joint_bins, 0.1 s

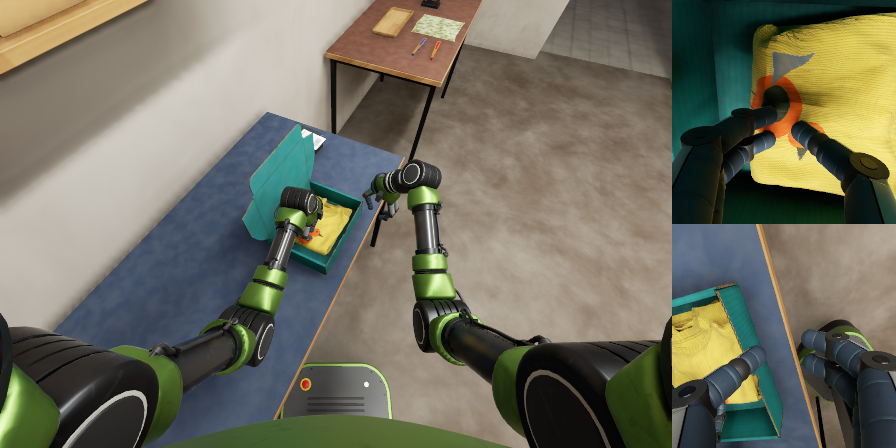R joints -1 17 92 36 -80 131, 615 -132 142, 4 9 -100, -58 -81 -9, 30, tips 0 -24 146, 12 23 146, -12 23 147. L joints -15 15 83 5 -66 165, 584 93 54, -10 11 -99, 88 -46 -14, 12, tips 0 15 146, 12 -14 147, -12 -14 146. Torso joints 689. Base. Head 0 58. Camera 103 0 880, 53 0 -85, 0 -100 0

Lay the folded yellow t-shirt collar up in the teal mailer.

128 128 128 128 128 128 61 128 128 128 128 128 128 128 128 128 128 128 125 128 131 128 24 128 128 128 128 128 128 128 128 128 128 128 128 128 128 128
